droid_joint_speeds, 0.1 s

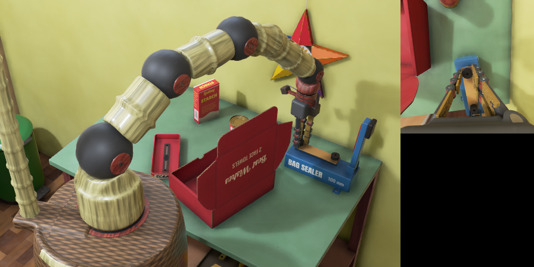R joints 33 58 21 53 1 47 83, 665 -411 110, 0 1 -100, 89 -45 0, 25. Torso joints 456. Base. Camera -898 -463 1425, 74 19 -64, 24 -97 -1

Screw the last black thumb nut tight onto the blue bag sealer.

[0.02, -0.03, 0.03, 0.03, 0.09, -0.06, 1.71, 0.87, 0.000, 0.000, 0.000, 0.00]
